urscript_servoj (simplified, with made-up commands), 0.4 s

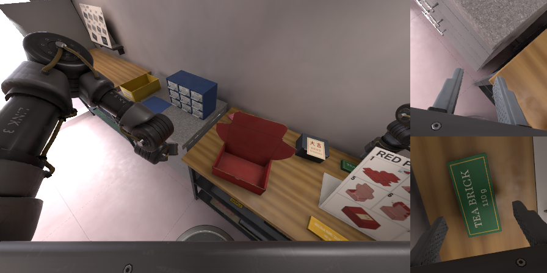R joints 98 65 -128 54 -69 13 25, 432 -732 70, -7 -12 -99, -83 56 0, 86. L joints 104 12 -127 132 -73 -41 32, 482 164 112, 56 1 -83, 2 -100 0, 40. Torso joints 736. Base. Head 0 50. Camera 127 0 628, 64 0 -77, 0 -100 0
right: servoj([1.7049, 1.1338, -2.2289, 0.9447, -1.2123, 0.2259, 0.4421])
right: rq_move(56)
left: servoj([1.8124, 0.2038, -2.2107, 2.3123, -1.2735, -0.7195, 0.5571])
left: rq_move(162)
set_torso([0.736])
set_base([0.000, 0.000, 0.0000])
set_head([-0.0011, 0.8723])

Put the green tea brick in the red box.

right: servoj([1.6217, 1.1047, -2.2253, 0.8948, -1.1558, 0.2561, 0.4392])
left: servoj([1.8116, 0.2061, -2.2091, 2.3086, -1.2709, -0.7177, 0.5498])
set_base([0.000, 0.000, 0.0005])
